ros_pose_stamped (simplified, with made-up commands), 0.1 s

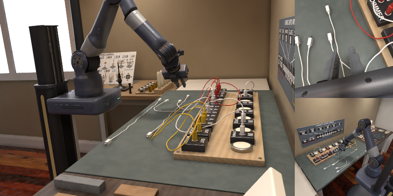R 513 93 938, 9 66 -75, 100 -7 6, 21. Base. Camera 815 -1194 1187, -34 91 -22, 94 33 -7
pose: {position: {x: 0.5134, y: 0.0928, z: 0.9380}, orientation: {x: -0.675, y: -0.646, z: -0.279, w: 0.221}}
gripper: {position: 0.0207}
base: {forward: 0.0000, left: 0.0000, turn_left: 0.000}

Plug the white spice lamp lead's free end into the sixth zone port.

pose: {position: {x: 0.4810, y: 0.1279, z: 0.9050}, orientation: {x: -0.673, y: -0.601, z: -0.326, w: 0.282}}
